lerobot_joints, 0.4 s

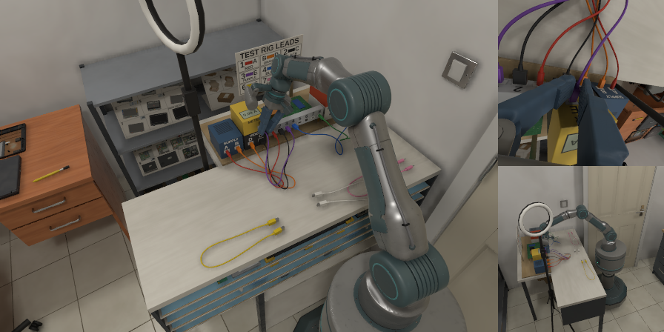R joints 6 40 73 22 70 -13, 686 21 113, 3 36 -93, 2 93 36, 11. Torso joints 90. Base. Camera -101 427 873, 63 -27 -73, -45 -89 -6
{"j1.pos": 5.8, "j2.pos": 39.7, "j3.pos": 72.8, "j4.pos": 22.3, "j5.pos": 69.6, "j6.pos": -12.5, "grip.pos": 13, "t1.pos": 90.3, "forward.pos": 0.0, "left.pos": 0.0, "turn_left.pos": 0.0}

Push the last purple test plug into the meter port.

{"j1.pos": 5.8, "j2.pos": 40.5, "j3.pos": 71.4, "j4.pos": 22.4, "j5.pos": 69.6, "j6.pos": -12.4, "grip.pos": 0, "t1.pos": 90.2, "forward.pos": 0.1, "left.pos": 0.0, "turn_left.pos": 0.0}
